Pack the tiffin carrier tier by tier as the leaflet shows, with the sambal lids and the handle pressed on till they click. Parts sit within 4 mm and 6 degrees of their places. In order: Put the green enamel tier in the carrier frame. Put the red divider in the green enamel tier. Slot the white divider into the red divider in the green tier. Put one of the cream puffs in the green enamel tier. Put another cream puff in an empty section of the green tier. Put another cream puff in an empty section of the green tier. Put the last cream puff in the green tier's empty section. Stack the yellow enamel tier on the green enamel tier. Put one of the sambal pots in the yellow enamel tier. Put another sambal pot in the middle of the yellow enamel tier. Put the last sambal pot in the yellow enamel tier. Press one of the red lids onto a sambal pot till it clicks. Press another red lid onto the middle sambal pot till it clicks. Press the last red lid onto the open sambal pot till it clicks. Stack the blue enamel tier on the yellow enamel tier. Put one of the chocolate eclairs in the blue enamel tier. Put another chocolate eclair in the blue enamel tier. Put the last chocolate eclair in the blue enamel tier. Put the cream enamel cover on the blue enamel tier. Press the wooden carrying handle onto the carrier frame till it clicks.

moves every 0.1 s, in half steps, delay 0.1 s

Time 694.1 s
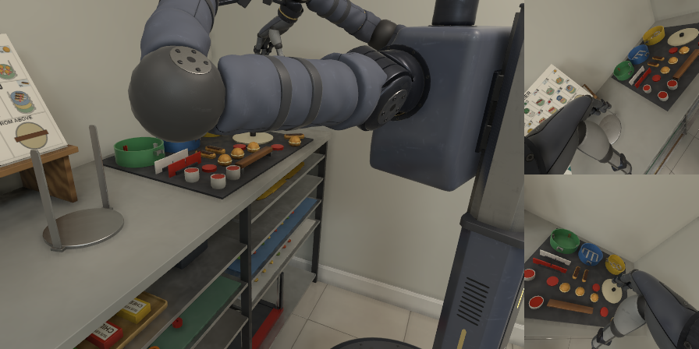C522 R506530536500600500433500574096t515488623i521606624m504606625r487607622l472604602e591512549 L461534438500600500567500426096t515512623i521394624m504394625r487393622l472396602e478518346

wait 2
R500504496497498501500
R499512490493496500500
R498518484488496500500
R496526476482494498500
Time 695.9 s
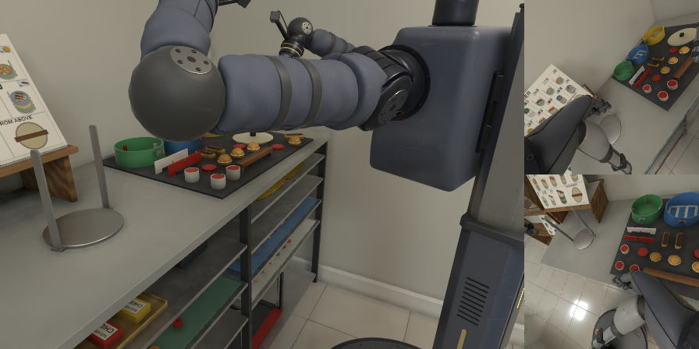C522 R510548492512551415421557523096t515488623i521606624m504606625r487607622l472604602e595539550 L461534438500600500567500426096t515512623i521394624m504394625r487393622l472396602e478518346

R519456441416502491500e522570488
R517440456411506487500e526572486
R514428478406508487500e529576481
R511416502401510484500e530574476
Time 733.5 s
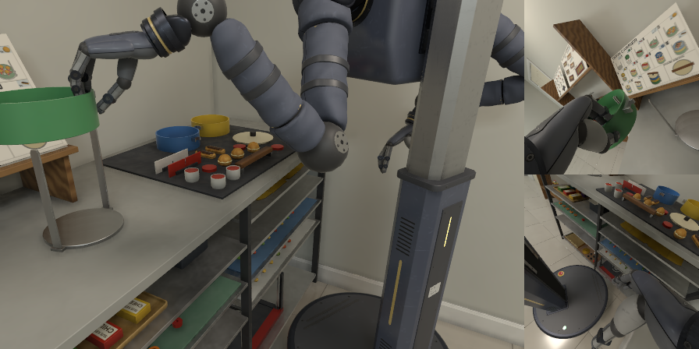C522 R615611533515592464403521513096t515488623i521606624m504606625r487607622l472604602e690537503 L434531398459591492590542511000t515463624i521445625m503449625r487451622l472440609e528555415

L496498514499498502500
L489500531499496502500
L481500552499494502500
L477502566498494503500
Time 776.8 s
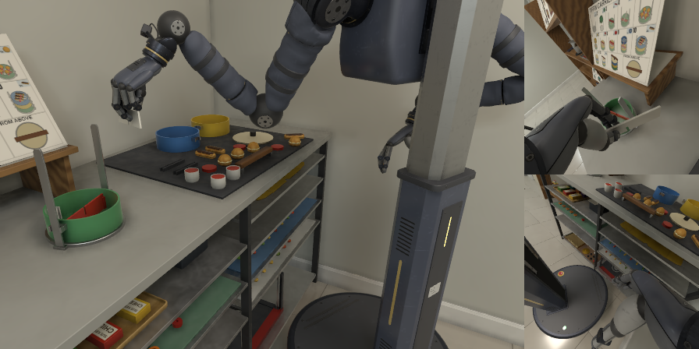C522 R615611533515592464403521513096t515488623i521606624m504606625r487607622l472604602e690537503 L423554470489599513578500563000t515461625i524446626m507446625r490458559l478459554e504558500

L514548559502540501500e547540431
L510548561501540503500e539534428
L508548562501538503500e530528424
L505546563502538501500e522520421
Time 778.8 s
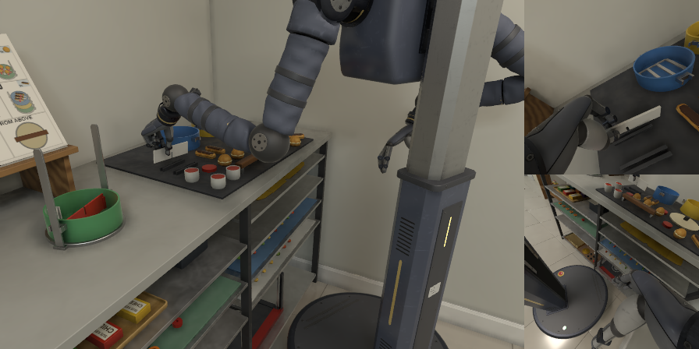C522 R615611533515592464403521513096t515488623i521606624m504606625r487607622l472604602e690537503 L425595527506598519587504451000t515461625i524446626m507446625r490458559l478459554e504566457

hold
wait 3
L499500502
hold
hold
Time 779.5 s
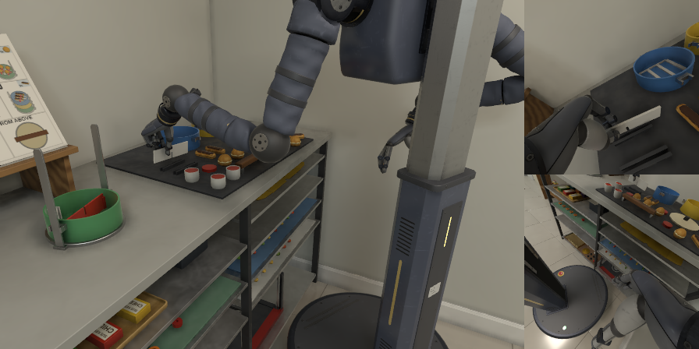C522 R615611533515592464403521513096t515488623i521606624m504606625r487607622l472604602e690537503 L425595527506598520587505451000t515461625i524446626m507446625r490458559l478459554e504566457

hold
L502504501496498495500
L502510501493496493500
L502512501
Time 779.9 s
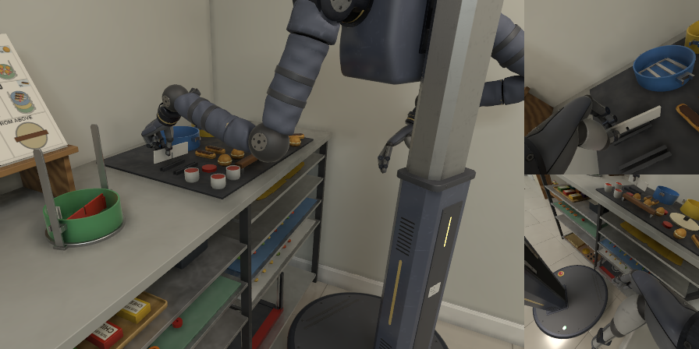C522 R615611533515592464403521513096t515488623i521606624m504606625r487607622l472604602e690537503 L425596527508598517588501452000t515461625i524446626m507446625r490458559l478459554e504566458

L502512501
L503512499497500501500
L501512498
L499508502497500501500
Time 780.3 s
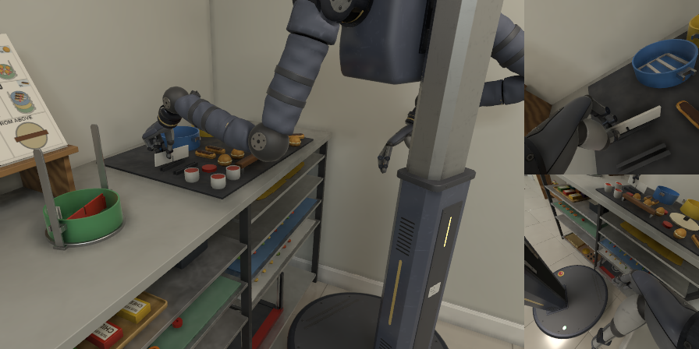C522 R615611533515592464403521513096t515488623i521606624m504606625r487607622l472604602e690537503 L425599527508598516588500452000t515461625i524446626m507446625r490458559l478459554e504566459

L495504504
L495500504
L493500503
L495500504
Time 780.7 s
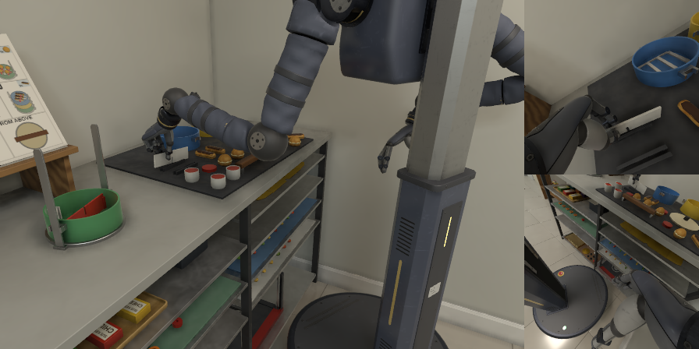C522 R615611533515592464403521513096t515488623i521606624m504606625r487607622l472604602e690537503 L424600528508599515588500452000t515461625i524446626m507446625r490458559l478459554e503566460

L496502502
L498506499503500499500t502494498
L502510497507500497500
L505508496507500497500
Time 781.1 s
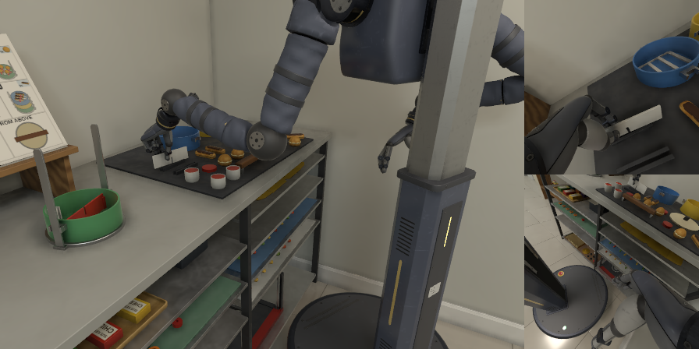C522 R615611533515592464403521513096t515488623i521606624m504606625r487607622l472604602e690537503 L424601528509598517588500452000t516461624i524446626m507446625r490458559l478459554e503566459

L505506496
L507506497501498498500
L508506498
L508506495500496500500
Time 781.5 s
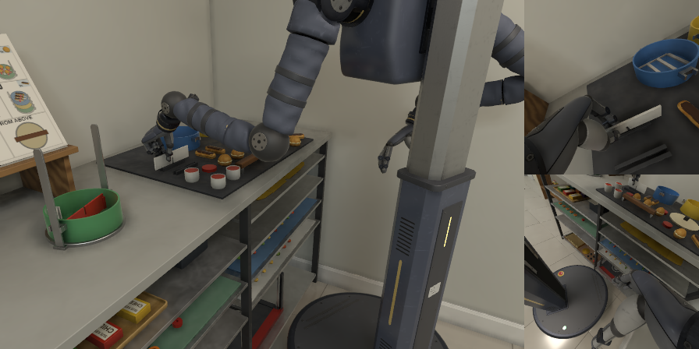C522 R615611533515592464403521513096t515488623i521606624m504606625r487607622l472604602e690537503 L425601527510598519588500453000t516461624i524447626m507446625r490458559l478459554e505566459

L506506494501496498500
L501506498
L494504501504500498500
L493504503505504496500
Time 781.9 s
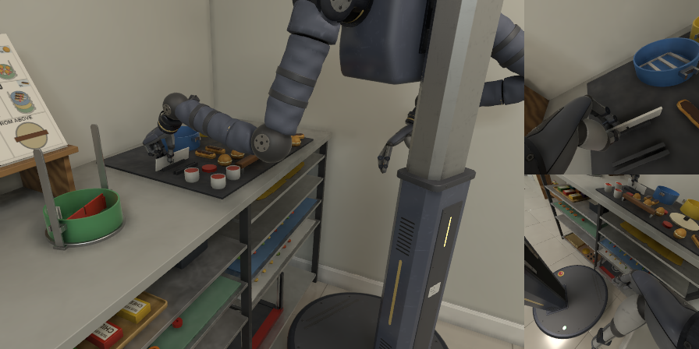C522 R615611533515592464403521513096t515488623i521606624m504606625r487607622l472604602e690537503 L425602527511597520589500454001t516462624i524447626m507445625r490458559l478459554e505567459

L492502502504504498500
L494500501503502499500
hold
hold
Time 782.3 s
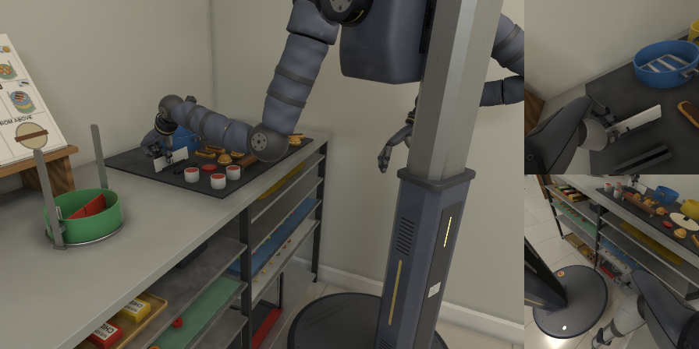C522 R615611533515592464403521513096t515488623i521606624m504606625r487607622l472604602e690537503 L424602527512597522588500452000t516462624i524446626m507446625r490458559l478459554e504566458

L501504498501500498500
L503508499t500496499i500503499m499502499
Lt500499500i500501500m500501500
Lt500501500i500499500m500499500
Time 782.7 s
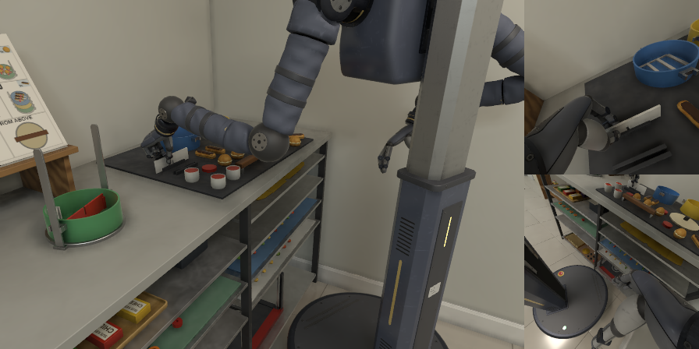C522 R615611533515592464403521513096t515488623i521606624m504606625r487607622l472604602e690537503 L425603527513597523588500452001t516462625i524446626m506446625r490458559l478459554e504566458

Lt500502500i500498500m500498500
Lt500503500i500496500m500496500
Lt500504500i500495500m500495500
Lt500504500i499493500m500494500r500501503l500500502
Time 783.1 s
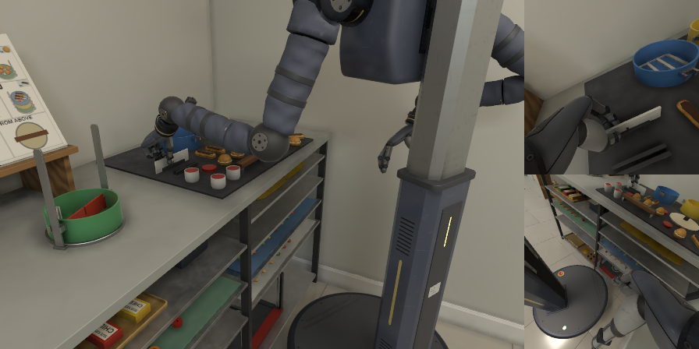C522 R615611533515592464403521513096t515488623i521606624m504606625r487607622l472604602e690537503 L425603527513597523588500453008t516466625i524442626m506442625r490458559l478459554e504566458

Lt500503500m500496500r500502503
Lr500502504
Lr500501503l500500502
L500498500
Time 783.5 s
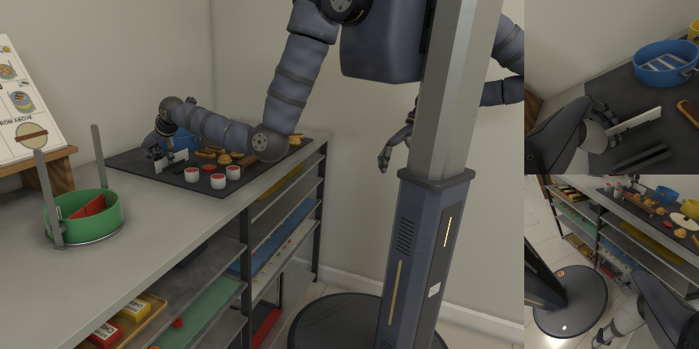C522 R615611533515592464403521513096t515488623i521606624m504606625r487607622l472604602e690537503 L425603527513597523588500453016t516468625i523437626m506438625r490460563l478459556e504566458

L500484500496502502500r500499503l501502503
L502468501491502506500
L502452504485502509500
L502446504482502510500l500500501
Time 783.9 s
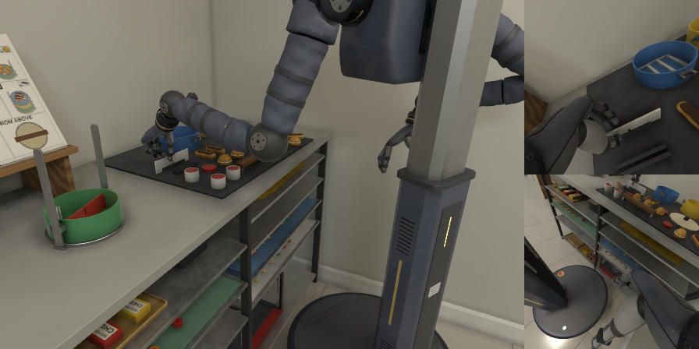C522 R615611533515592464403521513096t515488623i521606624m504606625r487607622l472604602e690537503 L425599527510598518588500452016t516468625i523437626m506438625r491460566l479461559e504566458

L501452503486502507500
L502466501492502505500
L500482500496502502500
L500496500497500501500
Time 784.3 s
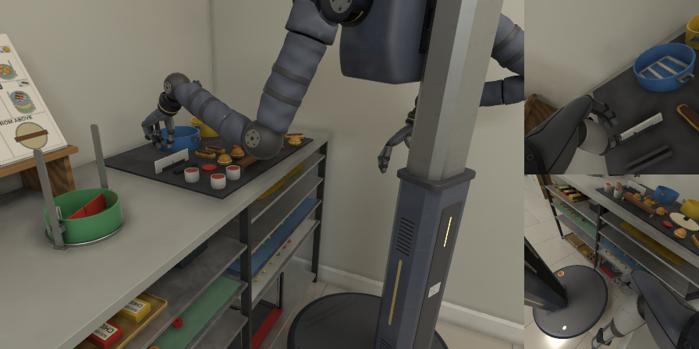C522 R615611533515592464403521513096t515488623i521606624m504606625r487607622l472604602e690537503 L425590527505599510587500451016t516468625i523437626m506438625r490459566l479461560e501565459

hold
hold
L502516501
L502534501
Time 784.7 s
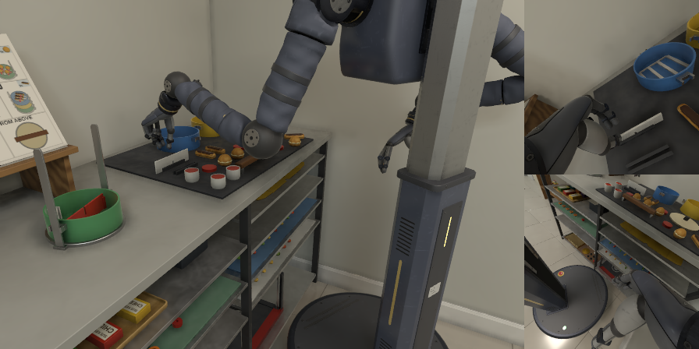C522 R615611533515592464403521513096t515488623i521606624m504606625r487607622l472604602e690537503 L425591528505599509587500451016t516468625i523437626m506438625r490459566l479461560e501565459

L500550500
L500554500
L500546500
L500532500
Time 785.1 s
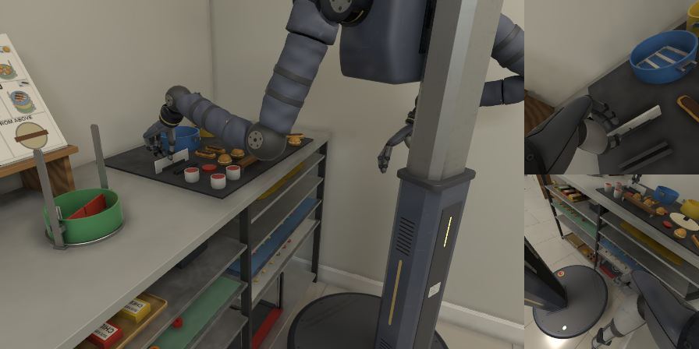C522 R615611533515592464403521513096t515488623i521606624m504606625r487607622l472604602e690537503 L425602528505599509587500451016t516468625i523437626m506438625r490459566l479461560e503566459

L500516500
L502506501
hold
Lt499495499i500506499m500504500
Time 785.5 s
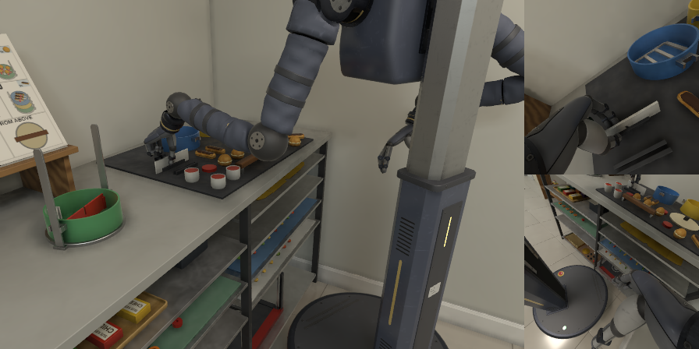C522 R615611533515592464403521513096t515488623i521606624m504606625r487607622l472604602e690537503 L425604528505599509587500451016t516468625i523437626m506438625r490459566l479461560e504566459

Lt499494499i500507499m500505500
Lt500495500i500506500m500505500
Lt500497500i500504500m500505500
Lt500497500i500505500m500505500
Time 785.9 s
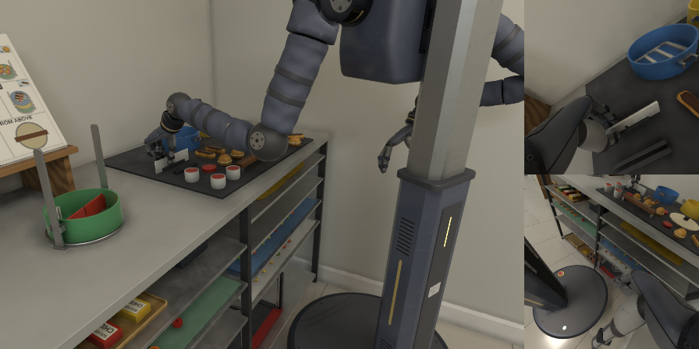C522 R615611533515592464403521513096t515488623i521606624m504606625r487607622l472604602e690537503 L425604528505599509587500451004t515463624i523444626m506444625r490459566l479461560e504566459

Lt500496500i500505500m500505500
Lt500498499i500501499m500501499
Lt501494498i499502499m499501499r500500498l500500498
L500500500r500500497
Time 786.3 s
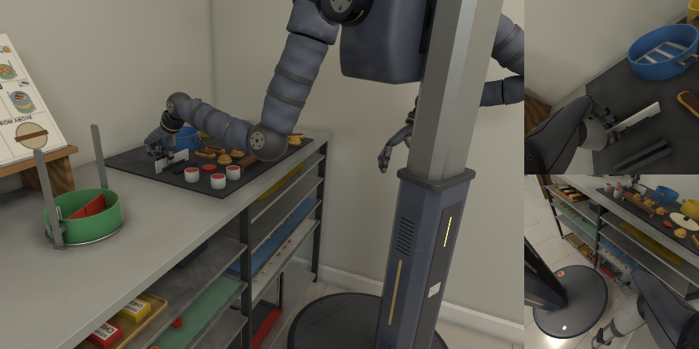C522 R615611533515592464403521513096t515488623i521606624m504606625r487607622l472604602e690537503 L425604528505599509587500451002t515463625i524446626m507446625r490459566l479461560e504566459

L500492500t501494498i499503499m500503499l500500497
L500482500i500504499r499500497
L498476499r499500497l501499498
L500472500r500500497l501499498
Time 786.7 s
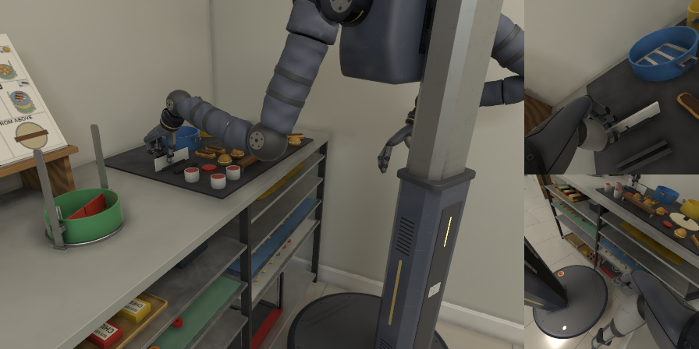C522 R615611533515592464403521513096t515488623i521606624m504606625r487607622l472604602e690537503 L425601528505599509587500451001t515462624i524446626m507446625r490460562l479460556e503566459

L500464500
L500454500r500499498l500500498
L500458500
L500468500
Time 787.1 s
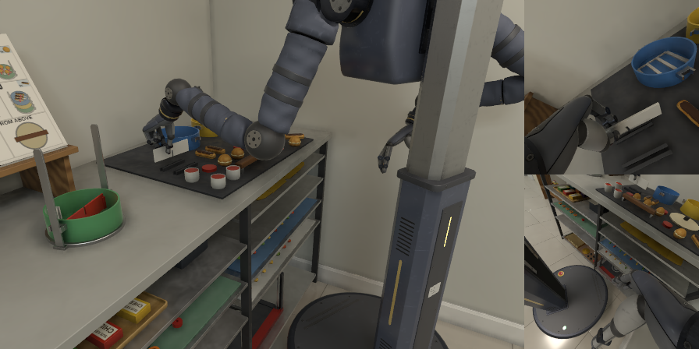C522 R615611533515592464403521513096t515488623i521606624m504606625r487607622l472604602e690537503 L425593528505599509587500451000t515462624i524447626m507446625r490459559l479460554e501565459

L500482500
hold
hold
hold
L498486492500496500500
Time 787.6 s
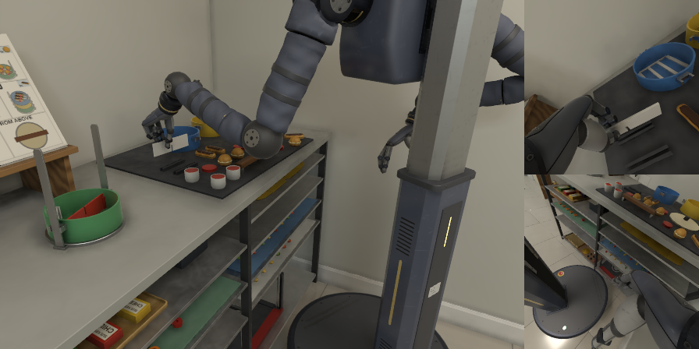C522 R615611533515592464403521513096t515488623i521606624m504606625r487607622l472604602e690537503 L425590528505599509587500451000t515462624i524447626m507446625r490459559l479460553e500565459

L496470483500490500500
L493458470502480501500
L491454456500472500500
L488452445500466500500
